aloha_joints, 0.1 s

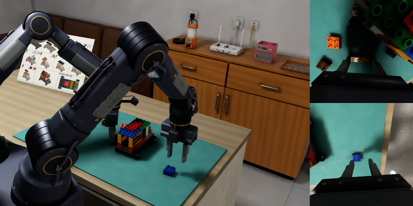R joints 27 27 10 102 -32 50 -1, 437 -362 83, 0 0 -100, 6 -100 0, 44. L joints -26 60 5 83 -29 50 -5, 483 -46 30, 0 0 -100, -81 -59 0, 63. Torso joints 521. Base. Camera -393 -779 719, 77 47 -43, 54 -84 5
[-0.451, 1.055, 0.083, 1.447, -0.497, 0.880, -0.080, 0.57, 0.476, 0.477, 0.183, 1.773, -0.560, 0.865, -0.011, 0.40, 0.521, 0.000, 0.000, 0.000]

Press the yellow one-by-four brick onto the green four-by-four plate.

[-0.452, 1.042, 0.086, 1.449, -0.494, 0.891, -0.083, 0.48, 0.476, 0.477, 0.183, 1.773, -0.561, 0.865, -0.011, 0.40, 0.521, 0.000, 0.000, 0.000]
